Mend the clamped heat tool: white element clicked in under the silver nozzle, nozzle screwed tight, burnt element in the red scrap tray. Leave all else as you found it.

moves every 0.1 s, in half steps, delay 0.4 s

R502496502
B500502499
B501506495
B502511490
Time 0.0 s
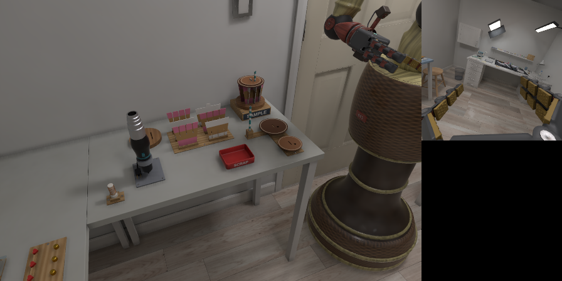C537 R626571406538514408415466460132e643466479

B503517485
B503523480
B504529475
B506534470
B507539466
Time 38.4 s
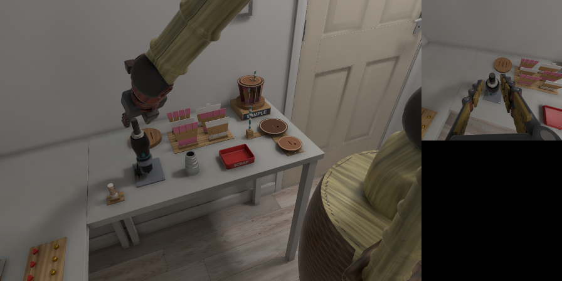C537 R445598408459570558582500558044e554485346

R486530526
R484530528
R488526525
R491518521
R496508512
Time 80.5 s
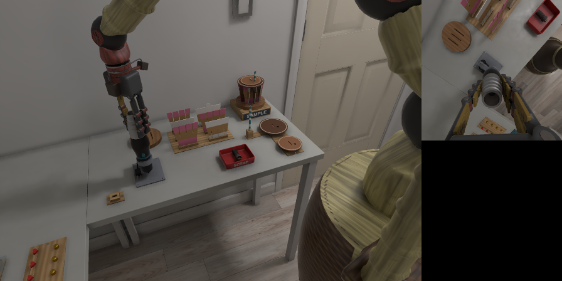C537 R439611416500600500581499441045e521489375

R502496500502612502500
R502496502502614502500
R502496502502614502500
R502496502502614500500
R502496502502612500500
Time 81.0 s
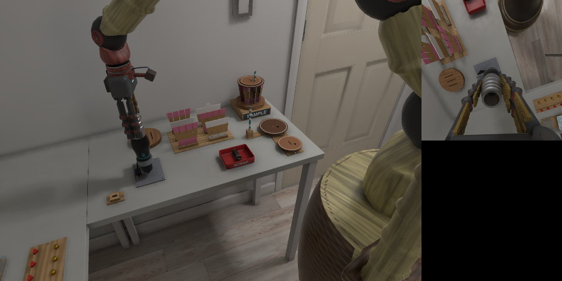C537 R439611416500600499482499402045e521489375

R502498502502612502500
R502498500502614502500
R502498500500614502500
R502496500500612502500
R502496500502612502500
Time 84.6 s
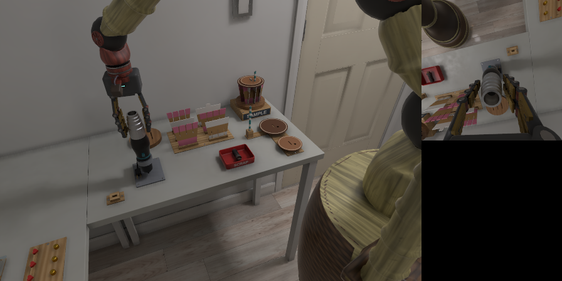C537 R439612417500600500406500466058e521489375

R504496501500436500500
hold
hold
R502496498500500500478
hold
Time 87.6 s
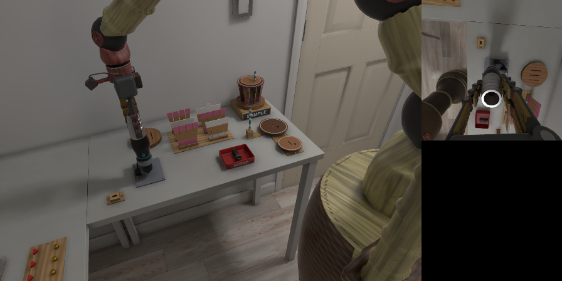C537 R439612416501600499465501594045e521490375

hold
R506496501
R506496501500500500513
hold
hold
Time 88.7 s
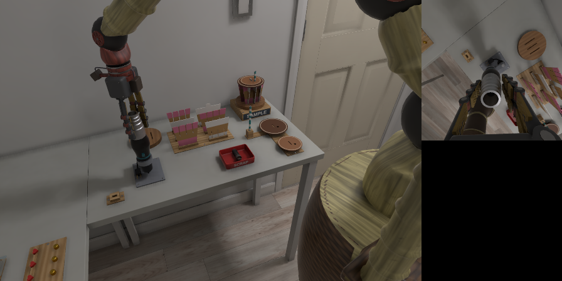C537 R439612417500600500522500598056e521489375

R504496501500390500500
R504496501500386500500
R504496501500386500500
R502496498500386500500
R502496498500386498500
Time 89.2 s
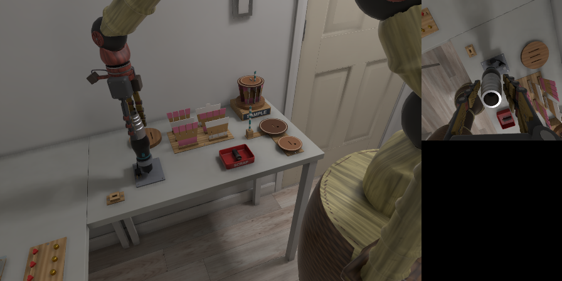C537 R439612416500600500490500600058e521489375

R502496498500394498500
R504496499500432500500
hold
R504496501500496500500
R502496500500500500478
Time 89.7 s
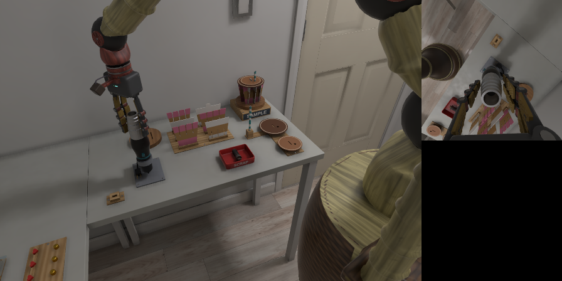C537 R439612416501600500406501533058e521490375

hold
hold
hold
hold
hold
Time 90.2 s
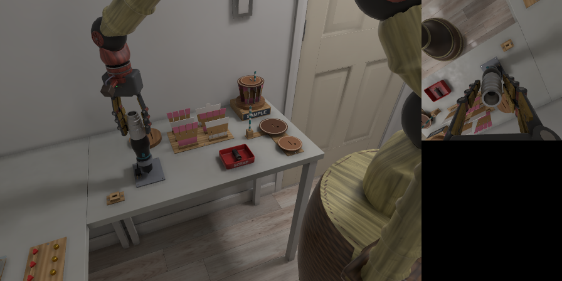C537 R439612417500600500401500513058e521490375

hold
hold
hold
hold
R502496498500508502500
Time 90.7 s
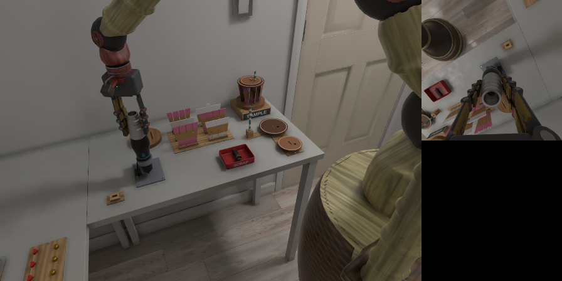C537 R439612416500600500401501513046e521490375

R502496498502546502500
R502496500502588502500
R503496505500612500500
R504496503500618502500
R502496502502618502500
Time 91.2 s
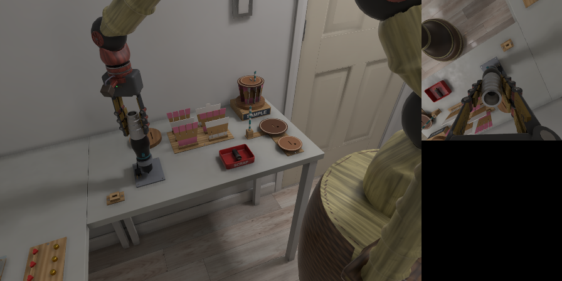C537 R439612416500600500401500515046e521489375

R506496503502618502500
R504496503500618502500
R504496503500610500500
R504496501502572500500
R504496503502530500500
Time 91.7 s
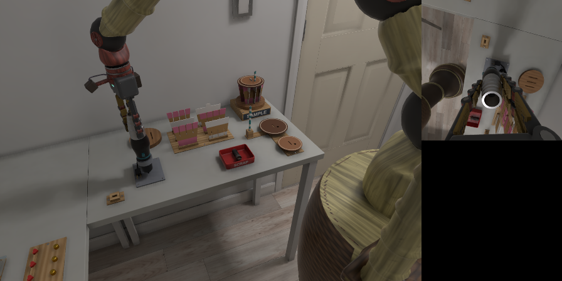C537 R439612416500600500450500587046e521489375

hold
R506496501
R506496501502502500519
hold
hold
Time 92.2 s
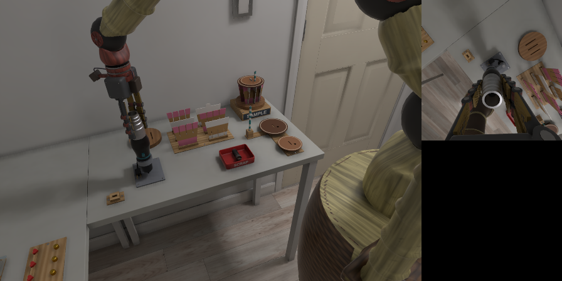C537 R438612416500600499521501598045e521489375

hold
hold
hold
R502492498500498500506
R502472498
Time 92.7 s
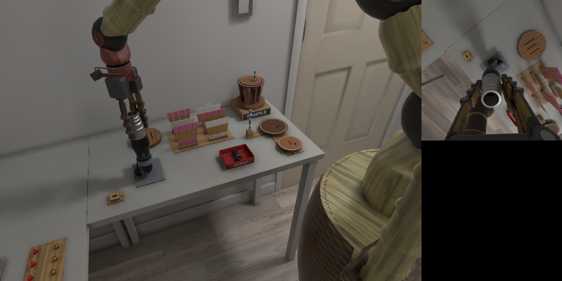C537 R439612417500600500522500597057e521489375

R504448501500500500500
R504420501
R506404499
R507400497
R513406492502498502510
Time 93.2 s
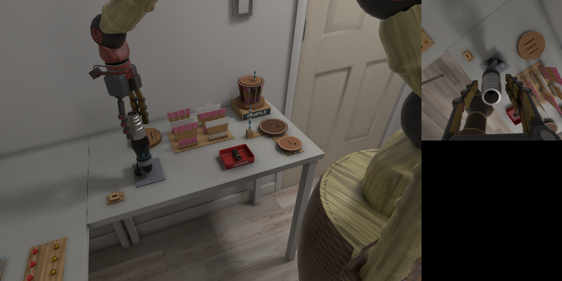C537 R439607417500600500522500598070e523487374

R531426482505496509500
R551442471510492516500
R570456462513490520500
R577462459513488522500
R566472465512490518500
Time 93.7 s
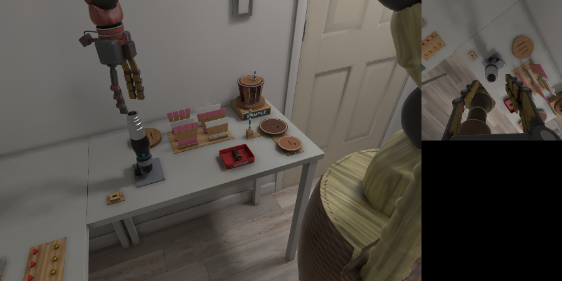C537 R441585415497600502521499598070e532475369

R546482476508494511500
R520492489503496505500
hold
R502498500
hold
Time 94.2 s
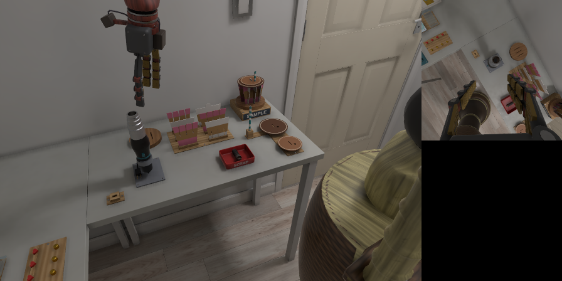C537 R457576407480597511514491599080e553462357

hold
hold
R504494499
R504494499
hold
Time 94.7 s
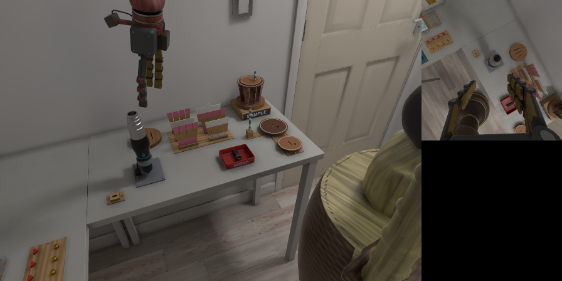C537 R458576406479597512512491599080e556460355

hold
R504496499
hold
hold
hold
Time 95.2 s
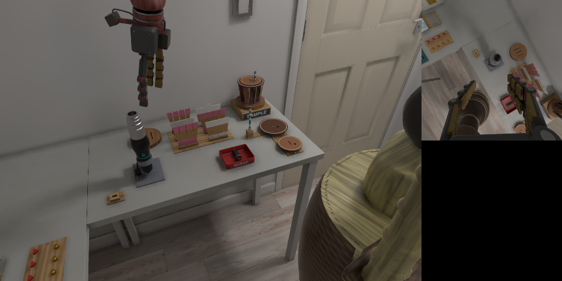C537 R458576406479597512512491599080e557460355

hold
hold
hold
hold
hold
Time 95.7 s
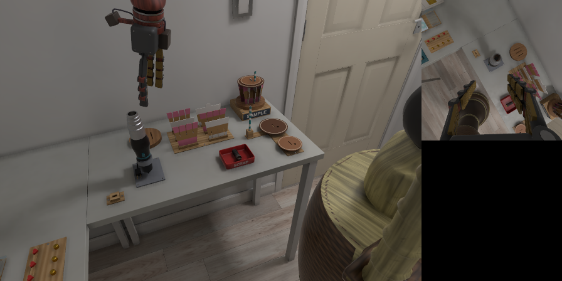C537 R458576406479597512512491599080e557460355

done
